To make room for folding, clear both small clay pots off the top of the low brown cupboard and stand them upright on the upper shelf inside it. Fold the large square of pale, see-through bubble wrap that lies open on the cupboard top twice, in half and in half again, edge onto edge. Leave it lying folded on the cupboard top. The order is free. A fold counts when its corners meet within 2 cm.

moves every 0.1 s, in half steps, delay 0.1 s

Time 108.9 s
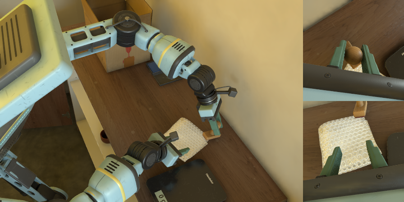C548 R533751429563554557562509422050e444715345 L567746441537588471463486408030e484681500

R498492499 L501500498
R497498497 L501500496
R497502495 L500500494
R497502495 L500500494
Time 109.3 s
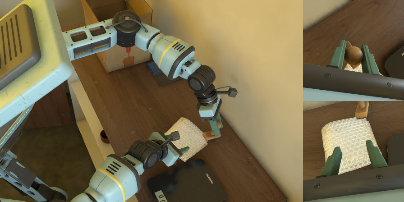C548 R533750429561554558563512423050e444714343 L567746440537588471463485408030e485681499

R499500497
hold
hold
L500502500501500498500
L498504499501500496500
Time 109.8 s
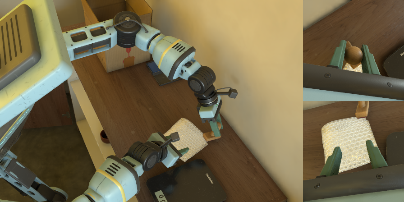C548 R533750428561554558563512423050e444715343 L567746440537588471463485408030e485681499

L496504501502500494500
L496504501502500494500
L497506501504500495500
L498506499504500495500
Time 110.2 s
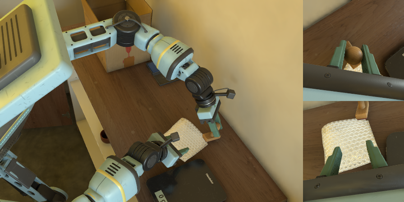C548 R533750428561554558563512423050e444715343 L566747440540587472463488408030e484681500

L496506499502500494500
L496504501501500496500
L497502501
hold
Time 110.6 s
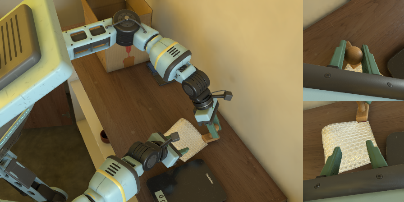C548 R533750428561554558563512423050e444715343 L566748440543586474462491408030e484681501

R497500497 L500502500
R496500494
R496502492
R496502494
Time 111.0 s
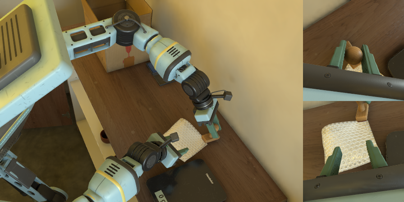C548 R532750428561554558563512423050e444715342 L566748440543586474462491408030e484681501

L500498500
L501496503499500504500
L501492503496500505500
L501492503496500505500
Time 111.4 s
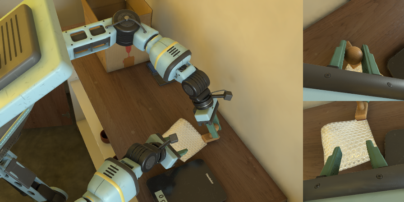C548 R531750427561554558563512423050e444715341 L566748440542587474462491408030e484681501

L501494503498500506500
L501496503498500506500
L502496501
hold
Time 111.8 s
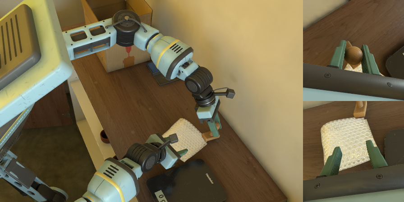C548 R532750427561554558563512423050e444715341 L566746440539588472463487408030e484681501

hold
hold
R501504498
R501510498
R501514498
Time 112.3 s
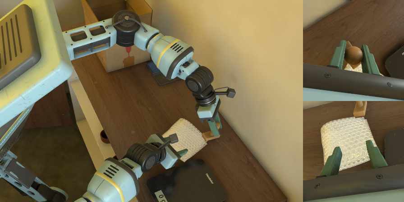C548 R532750427561554558563512423050e444715341 L566746440539588472463487408030e484681500

R500514500
R500512500
R500510500
R502510501
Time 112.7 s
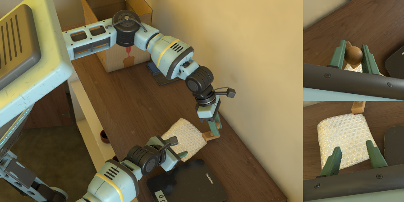C548 R532753427561554558563512423050e443717341 L566746440539588472463487408030e484681500

R502508501
R500508500
R500508500
hold
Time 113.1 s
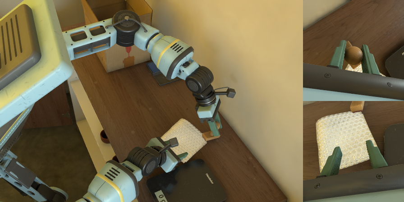C548 R532755427561554558563512423050e443717342 L566746440539588472463487408030e484681500

hold
hold
L498504499
L499506497501500496500e500494500
L499508497504500495500
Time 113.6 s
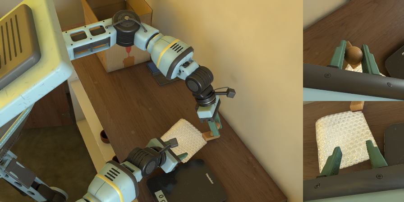C548 R532755427561554558563512423050e443718342 L566746440539588472463487408030e484681500

L497506495
L499506497501500496500
L499506497501500496500
hold
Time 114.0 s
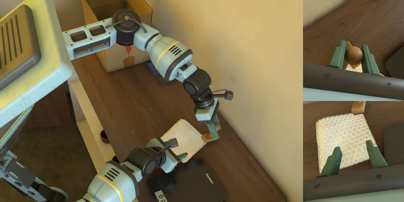C548 R532755427561554558563512423050e443718342 L565748439541587473463490408030e484680500

hold
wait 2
R504502501 L504502501
R508502502 L508502502
R511502504 L511500504
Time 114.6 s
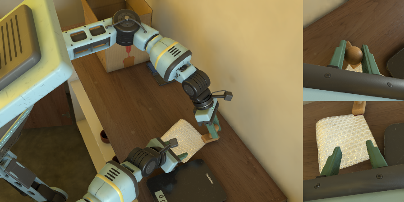C548 R532755427561554558563512423050e443718342 L566748439542587474463490408030e484680500

R511502504 L511500504
R511502504 L511500504
R510502503 L511500506
R510502503 L509502505
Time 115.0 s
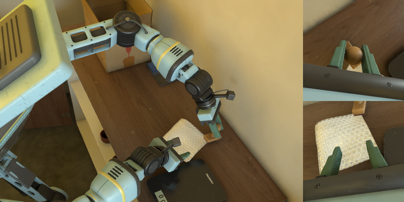C548 R534755428561554558563512423050e444717345 L568748440542587474462490408030e485681499

R510502503 L509502505
R508504502 L506500502
hold
hold
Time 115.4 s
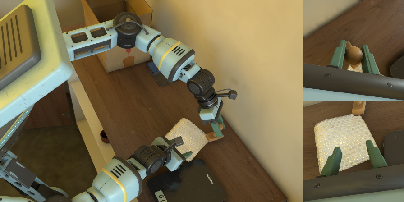C548 R536755428561554558563512423050e444716347 L569748441542587474462490408030e485682498

R500502500
hold
L500498500
L499496502
L497494503499500502500
L496494505499500504500
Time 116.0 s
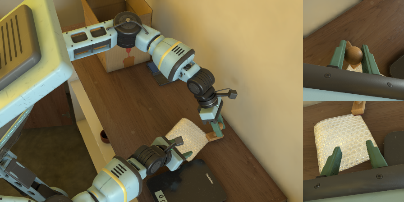C548 R536755428561554558563512423050e444716348 L569748441542587474463490408030e485681499

L494494504499500504500
L494496504499500504500
L495498503
hold
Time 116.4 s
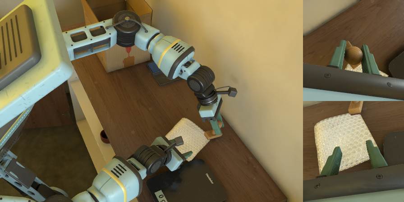C548 R536755428561554558563512423050e444716348 L568746442540588473463488408030e485681500

hold
hold
L500502500499500502500
L502504501497500503500
L502506501497500503500
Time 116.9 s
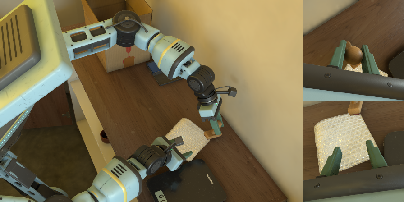C548 R536755428561554558563512423050e444716348 L568747442539588472463487408030e484681500

L502506501499500504500
L502506501499500504500
L502506501499500504500
L501506503
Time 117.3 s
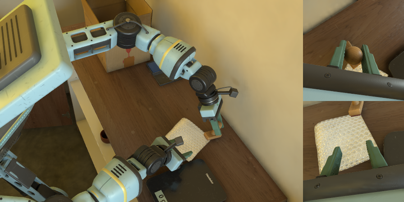C548 R536755428561554558563512423050e444716348 L568748442536588471463485408030e485682499

L500506500499500504500
L500504500
hold
hold
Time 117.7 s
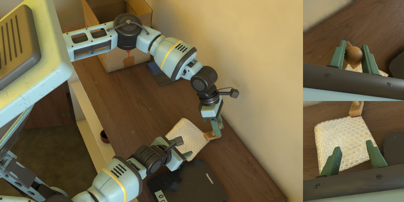C548 R536755428561554558563512423050e444716348 L568749442535589470464484408030e485683498

L499500502500500500526
hold
L502500501
hold
hold
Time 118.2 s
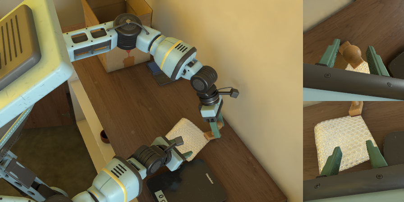C548 R536755428561554558563512423050e444716348 L568749443535589470464484408056e485683498

hold
R500498500
R500494500
R500492500
R500490500
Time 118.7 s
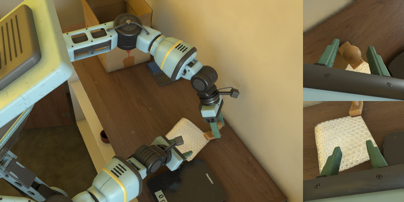C548 R536755428561554558563512423050e444715347 L568749443535589470464484408056e485683498

R499490502
R499488502
R499486502
R499486502
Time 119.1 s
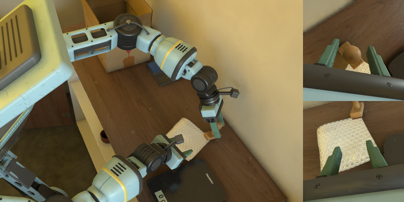C548 R536753429561554558563512423050e444714347 L568749443535589470464484408056e485683498

R501488503
R501488503
hold
hold
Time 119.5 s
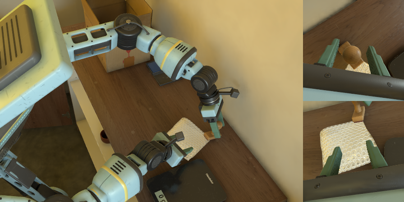C548 R536750429561554558563512423050e445713347 L568749443535589470464484408056e485683498

hold
R501494503
R501488504
R502482507501500498500
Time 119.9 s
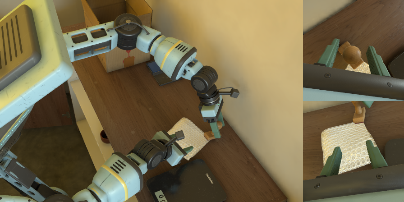C548 R536749429561554558563512423050e445713347 L569749443535589470464484408056e485683498

R502482507
R501482509503500499500
R500480506
R500478506501500498500
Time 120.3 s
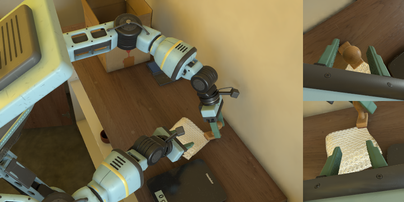C548 R537745431561553559563513423050e445711347 L569749443535589470464484408056e485683498

R501476504501500496500e504484495
R497468501499500496500
R495460496497502497500
R493460496496502499500
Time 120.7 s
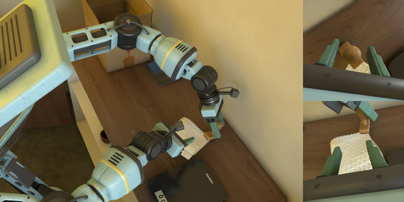C548 R536738431563551558563510423050e446708346 L569749443535589470464484408056e485683498

R496464494497502497500
R497478495
hold
hold
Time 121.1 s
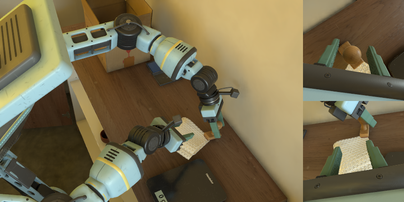C548 R535732430564551557562508422050e447705343 L568749443535589470464484408056e485683498

hold
R495498496500500500540 L494488504500500500506
R489496490500500500540 L489476507
R481492481500500500540 L487466513
R476488475500500500536 L486462512
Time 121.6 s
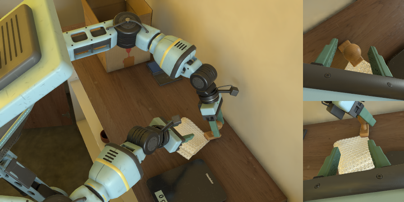C548 R534732430564551557562508422064e447705341 L567746443535589470464484408062e484682500

R473486472 L485460514e486478523
R471486472 L481460513500500500538e484476524
R470486471 L476462515
R470486471 L468460519
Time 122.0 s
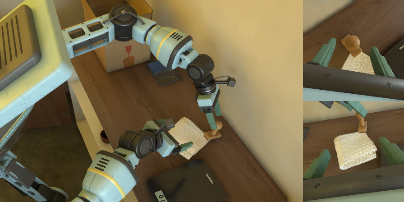C548 R529729424565551557562508422100e446707332 L564738446535589470464484408076e481678505

R470488471 L455460529
R470486471 L444454534
R471486474 L440454535
R475488475 L443458532
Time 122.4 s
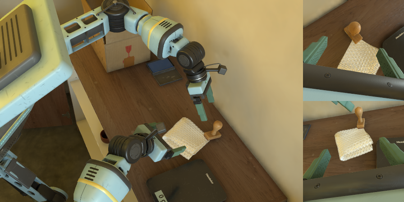C548 R522726417565551557562508422100e444707323 L555729452535589471464484408100e474675515

R482490479e494492473 L456468524
R487494487 L472478516
R494496494 L487490508
hold
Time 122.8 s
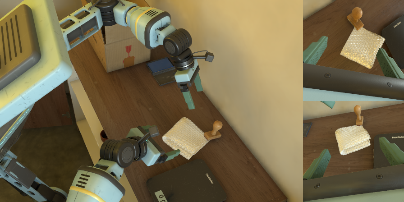C548 R518724413565551557562508422100e442706317 L545722458536589471464484408100e466676523

R500500500
hold
hold
hold
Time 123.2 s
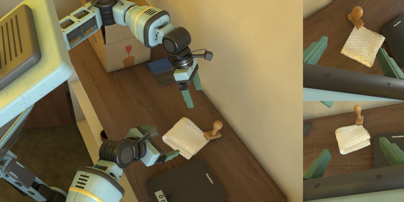C548 R517724413564551557562508422100e442706317 L545721458535589471464484408100e466676523

hold
hold
hold
hold
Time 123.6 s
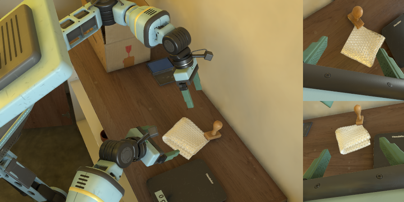C548 R517724413564551557562508422100e442706317 L545721458535589471464484408100e466676523

done
